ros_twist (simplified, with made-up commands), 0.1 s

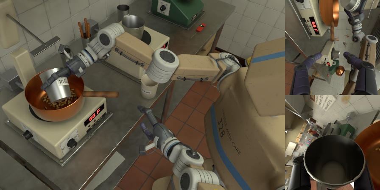R 696 -251 331, 83 48 -29, 4 -57 -82, 42, tips 0 -31 145, 0 28 145. L 391 -113 287, 34 -90 -27, 13 -24 96, 60, tips 0 38 146, 0 -38 147. Camera 526 345 961, -17 -63 -76, -98 19 7

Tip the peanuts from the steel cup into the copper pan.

right_twist: {linear: {x: -0.120, y: -0.120, z: -0.016}, angular: {x: -0.18, y: -0.08, z: -0.13}}
right_gripper: {position: 0.027}
right_thumb: {thumb_x: 0.000, thumb_y: 0.000, thumb_z: 0.000}
right_index: {index_x: 0.000, index_y: 0.000, index_z: 0.000}
left_twist: {linear: {x: -0.002, y: 0.003, z: 0.001}, angular: {x: 0.00, y: 0.00, z: 0.00}}
left_gripper: {position: 0.060}
left_thumb: {thumb_x: 0.000, thumb_y: 0.000, thumb_z: 0.000}
left_index: {index_x: 0.000, index_y: 0.000, index_z: 0.000}
